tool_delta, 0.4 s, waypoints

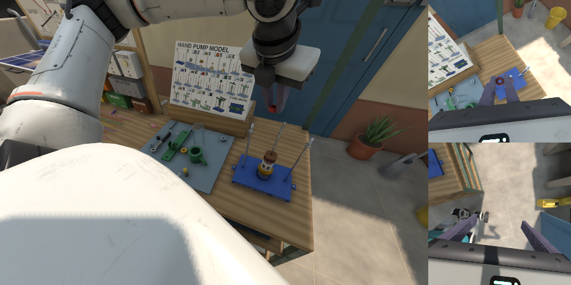R 459 184 -159, 0 100 0, 71 0 -70, 128. L 162 217 355, 35 87 36, 72 0 -70, 22. Base. Head 45 46. Camera 551, 0 71 70, 100 0 0

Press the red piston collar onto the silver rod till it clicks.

R501499500500500500500 L505538523501501497478 B500500500
